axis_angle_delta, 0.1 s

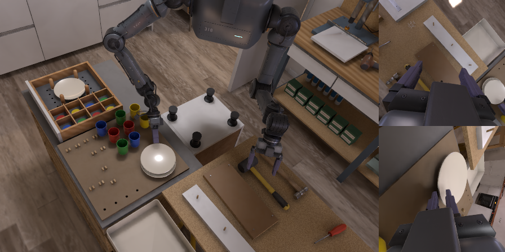R 357 -219 76, 64 30 -71, 64 30 71, 21. L 559 280 355, 50 0 -87, 0 -100 0, 94. Camera 1307 22 1443, -63 -5 -78, -22 97 11

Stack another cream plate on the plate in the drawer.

right position: 0.8 0.4 -1.3; rotation: -0.49 0.37 -0.79 0.1
left position: 0.0 0.0 0.0
